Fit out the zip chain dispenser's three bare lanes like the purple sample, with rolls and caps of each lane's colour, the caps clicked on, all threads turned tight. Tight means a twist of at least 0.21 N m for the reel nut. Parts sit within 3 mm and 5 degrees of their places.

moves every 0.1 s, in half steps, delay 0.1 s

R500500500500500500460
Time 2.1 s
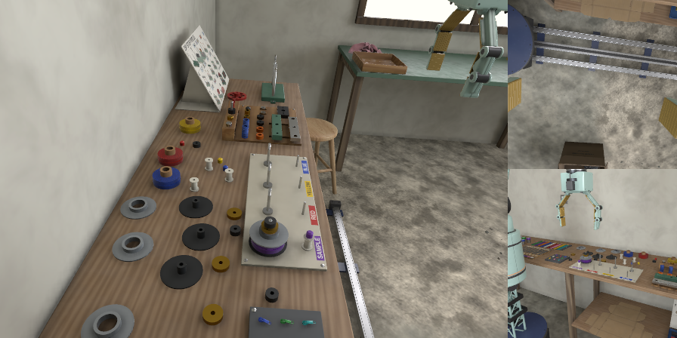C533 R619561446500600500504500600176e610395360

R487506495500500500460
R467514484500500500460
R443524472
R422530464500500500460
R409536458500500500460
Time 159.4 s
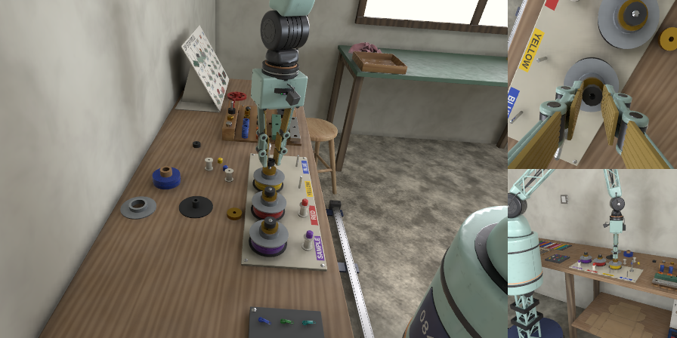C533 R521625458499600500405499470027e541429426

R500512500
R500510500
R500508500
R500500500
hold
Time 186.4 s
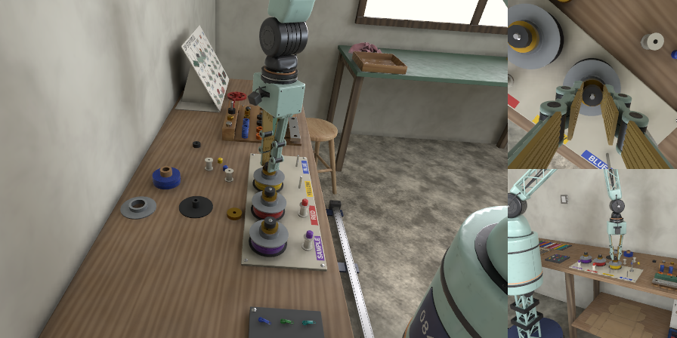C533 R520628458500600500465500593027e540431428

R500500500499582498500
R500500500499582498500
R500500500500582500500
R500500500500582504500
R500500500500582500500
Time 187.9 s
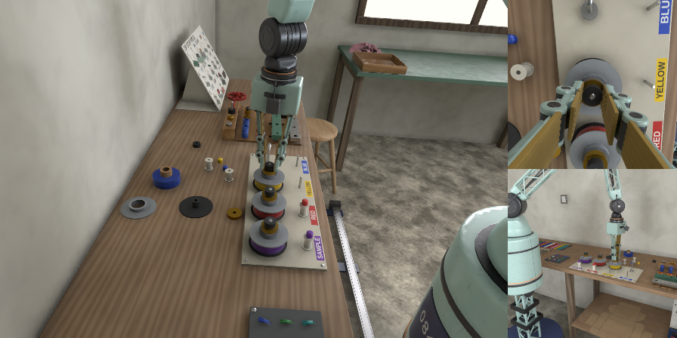C533 R521628458500600501594500465027e540431428

R500500500500582500500
R500500500502582499500
R500500500500582500500
R500500500498582501500
R500500500500582500500
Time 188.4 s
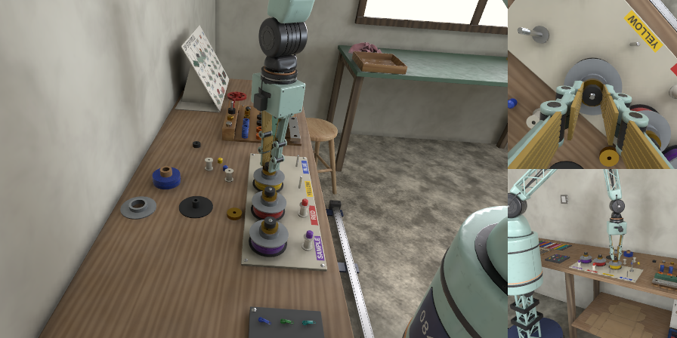C533 R521628458499600500543500410027e540431428

R500500500502582499500
R500500500500582500500
R500500500499582503500
R500500500500582500500
R500500500500582500500
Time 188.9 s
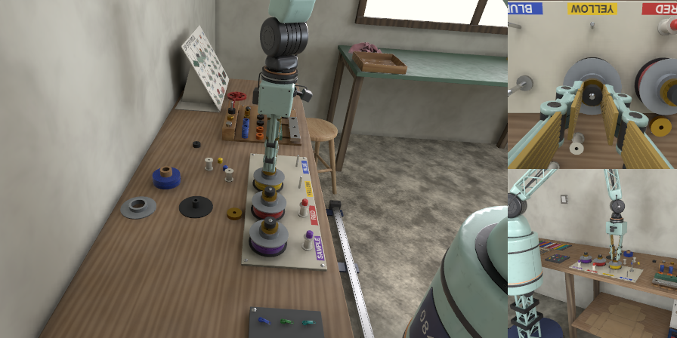C533 R521628458500600500468500405026e540431428

R500500500500578500510
R500500500500552500500
hold
hold
R500500500500494500500
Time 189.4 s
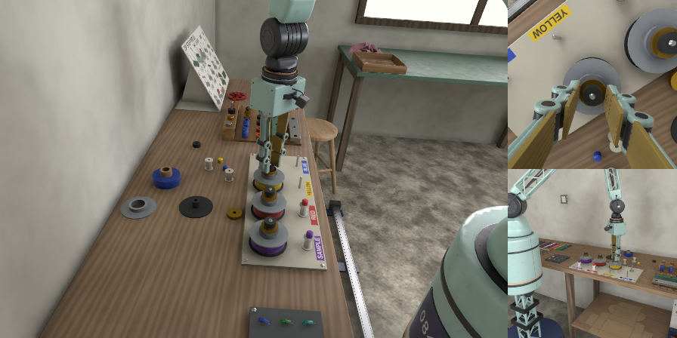C533 R521628458499600500429500429037e540431428

R500500500500468500500
R500500500500438500500
R500500500500422500500
R500500500500418500500
R500500500500418500500
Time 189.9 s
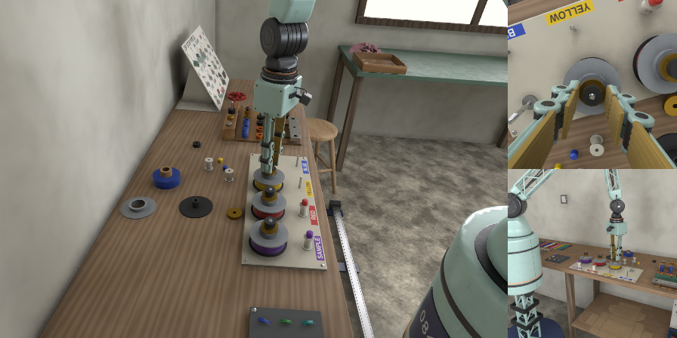C533 R521628458499600500468500405037e540431428

R500500500500416500500
R500500500500418500500
R500500500500418500500
R500500500500418500500
R500500500500418500500
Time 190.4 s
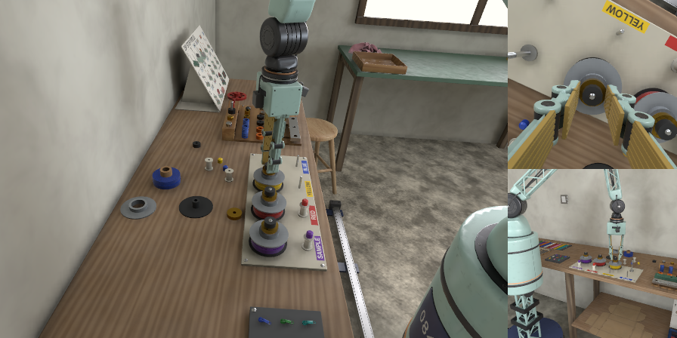C533 R521628458500600500543500410037e540431428

R500500500500418500500
R500500500500418500500
R500500500500418500500
R500500500500418500500
R500500500500418500500
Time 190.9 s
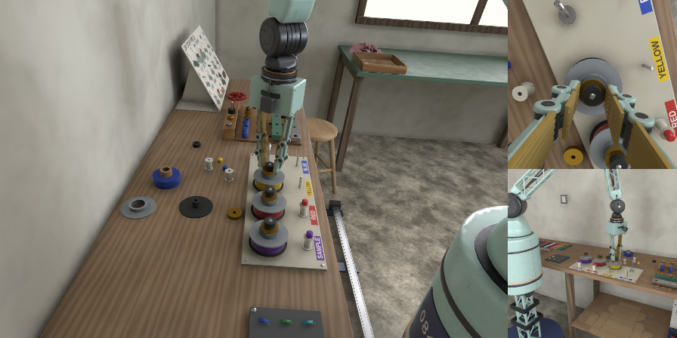C533 R521628458500600500594500465037e540431428

R500500500500418500500
R500500500500418500500
R500500500501418502500
R500500500501418502500
R500500500502418499500
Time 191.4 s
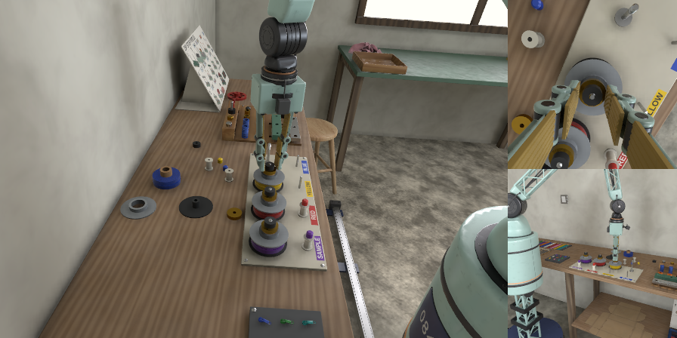C533 R521628458499600500592501540037e540431428

R500500500502418499500
R499500498500418500500
R500500500500420500500
R500500500500418500500
R500500500500418500500
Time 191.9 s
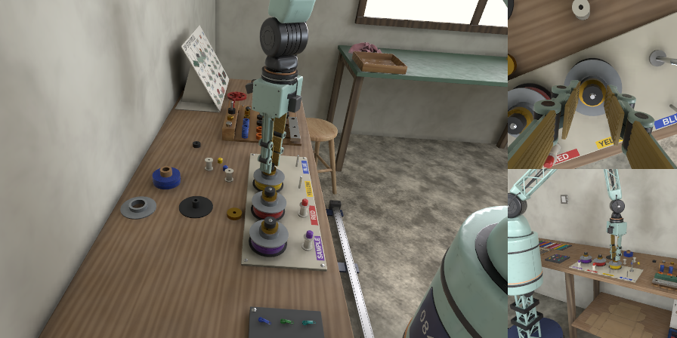C533 R520628458500600500539500592037e540431428

R500500500500418500500
R500500500500418500500
R500500500500418500500
R500500500500418500500
R500500500500418500500
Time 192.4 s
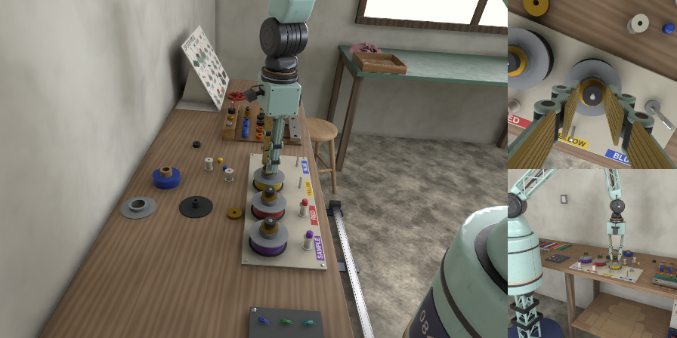C533 R521628458500600500464500593037e540431428

R500500500500418500500
R500500500500418500500
R500500500500418500500
R500500500500418500500
R500500500501420502500
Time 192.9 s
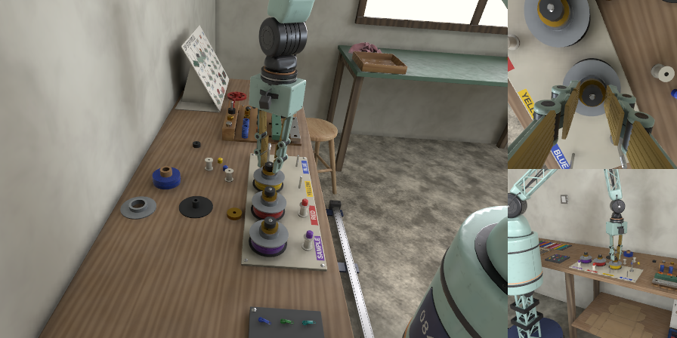C533 R521628458500600500409500542037e540431428

R500500500500446500500
R502500499500478500500
R500500500
R500500500500502500482
hold
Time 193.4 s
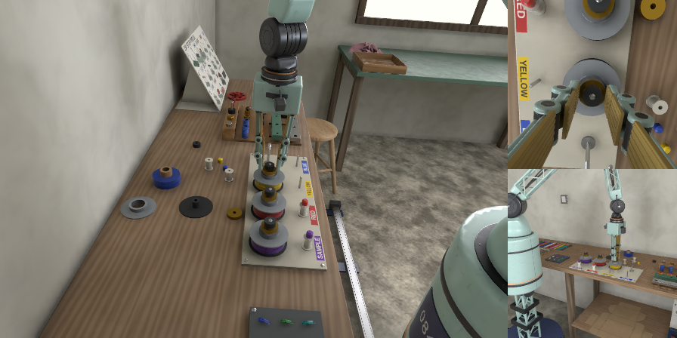C533 R521628458500600500401500511037e540431428

hold
hold
hold
hold
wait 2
R500500500500534500500
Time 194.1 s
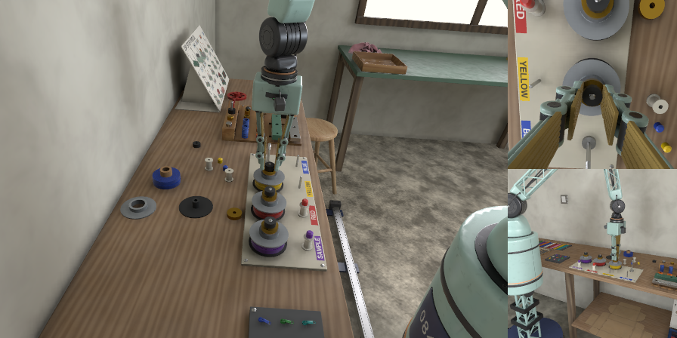C533 R521628458500600500401500512027e540431428

R500500500500568500500
R500500500500584500500
R500500500500584500500
R500500500500582500500
R500500500500582500500
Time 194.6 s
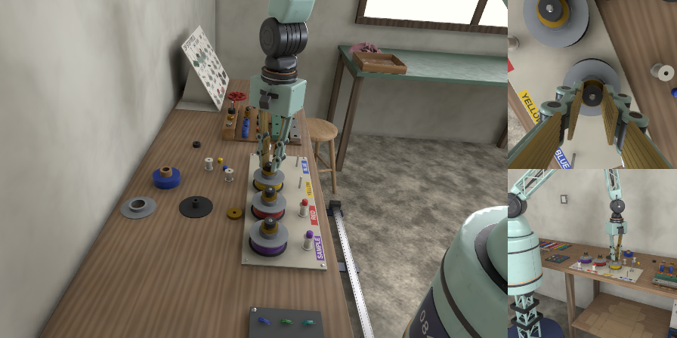C533 R520628458500600500427500569027e540431428

R500500500500584500500
R500500500500584500500
R500500500500584500500
R500500500500582500500
R500500500500582500500
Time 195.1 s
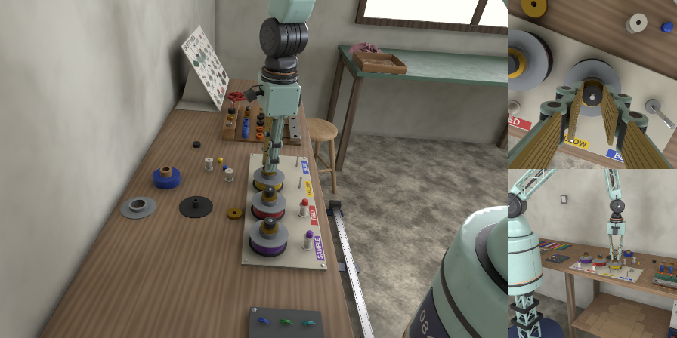C533 R520628458500600500496500600027e540431428

R500500500500584500500
R500500500500584500500
R502500499500584500500
R502500499498584501500
R500500500498582501500
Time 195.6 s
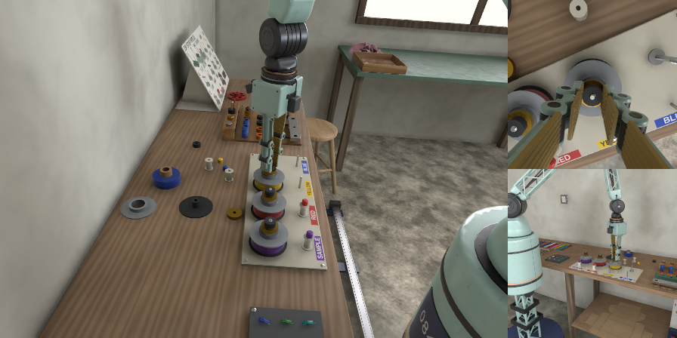C533 R520628458500600500567500574026e540431428

R500500500500582500500
R500500500500584500500
R500500500500584500500
R500500500498584501500
R500500500498584501500
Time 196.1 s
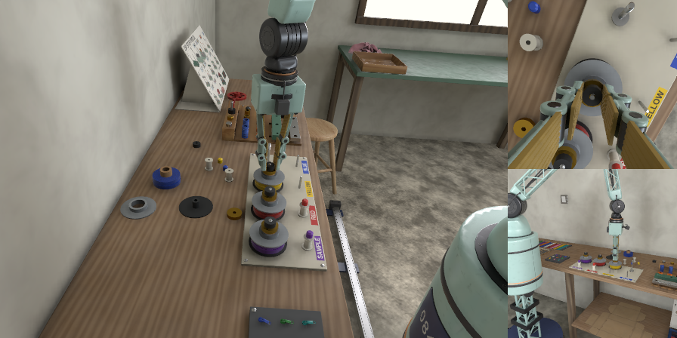C533 R521628459500600500600500506026e540431428

R500500500500584500500
R500500500502584499500
R500500500500562500500
R500500500500530500500
hold
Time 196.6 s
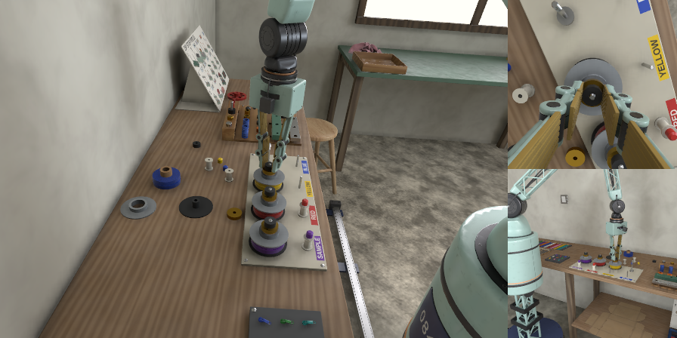C533 R521628458500600500583500444027e540431428

hold
R499500498500504500500
R499500498498528501500
R500500500500556500500
R501500502500568500500
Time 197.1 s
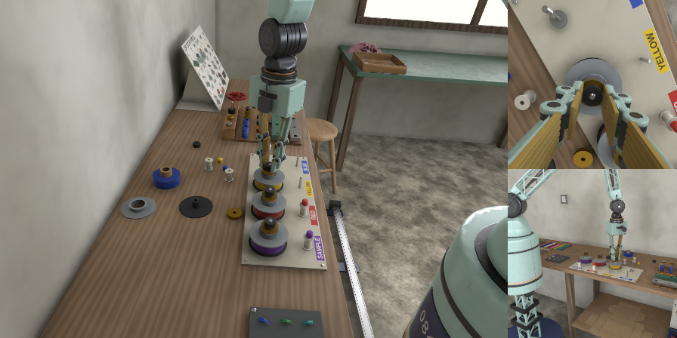C533 R520629458500600500573500432027e539432428

R500500500501570502500
R500500500501572502500
R500500500500568500500
R500500500497542499500
hold
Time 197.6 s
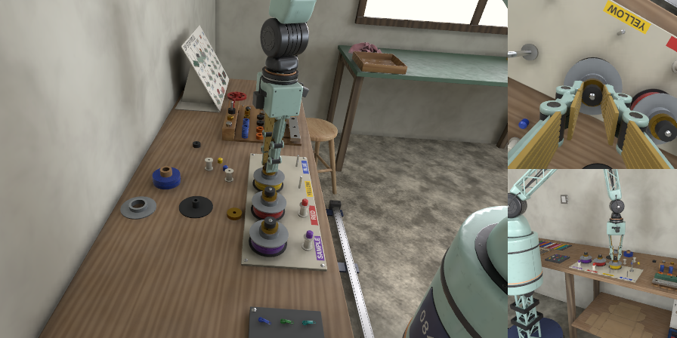C533 R521629458500600500520500402027e540432428

hold
R500500500502502499513
hold
hold
R500500500500500500500
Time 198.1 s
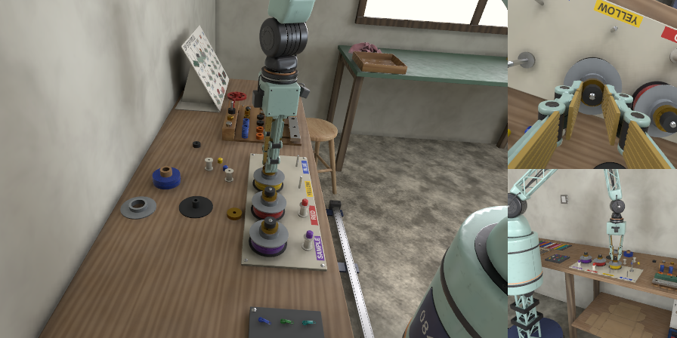C533 R521628458500600500517500402040e540431428

hold
hold
hold
R500494500500498500500
R502486499500494500500
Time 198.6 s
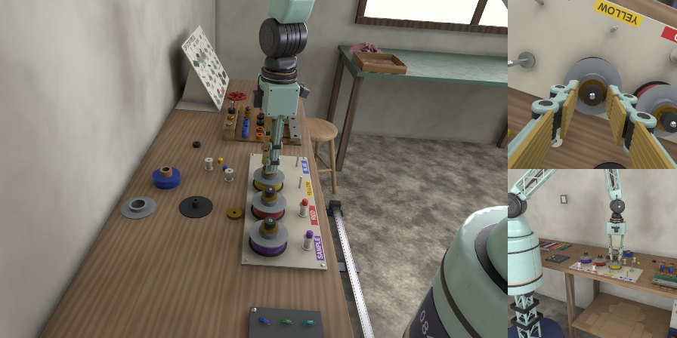C533 R520628458500600500518500402040e540431428

R502480499500480500500
R500478500500464500500
R496478502500452500500
R493478503500442500500
R488482503500436500500
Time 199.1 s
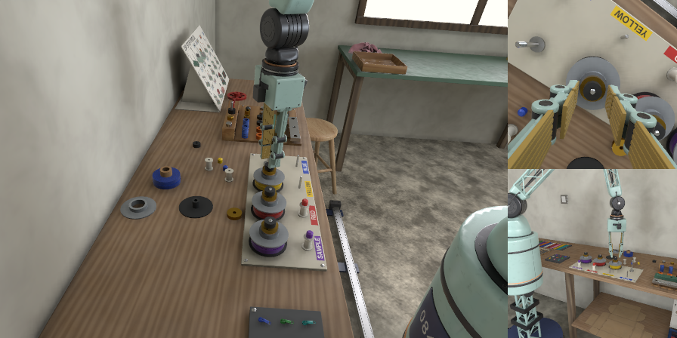C533 R520622459500600500551500414040e542427424

R484488504500434500500
R477494508500430500500
R471498508500428500500
R465502510500426500500
R461506510500424500500
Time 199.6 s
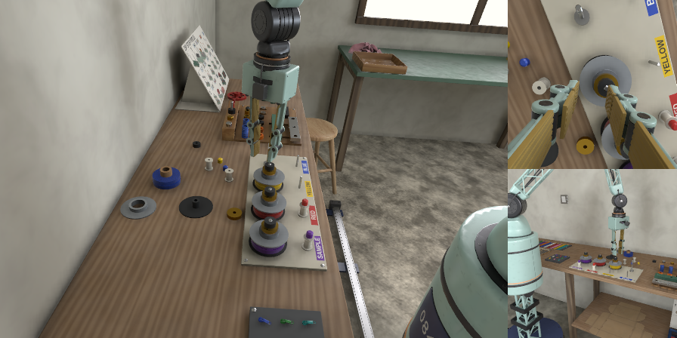C533 R514621460500600500593500463040e539427423

R457510512500424500500
R459514511500422500500
R462516512501422502500
R463520511501422502500
R462520512501424502500
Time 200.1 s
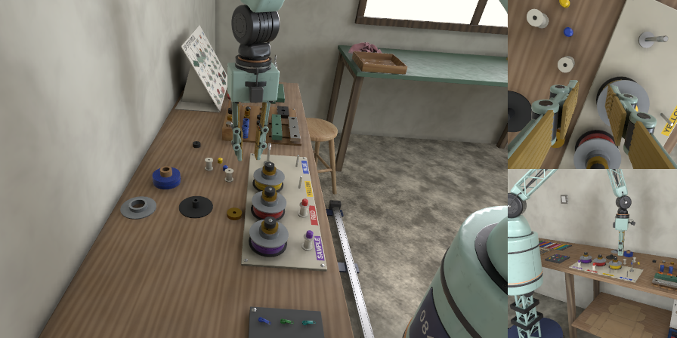C533 R503624463501600499594500534040e532433424

R465520510501424502500
R469520509501426502500
R473520507501428502500
R474518506501432502500
R478518505501434502500
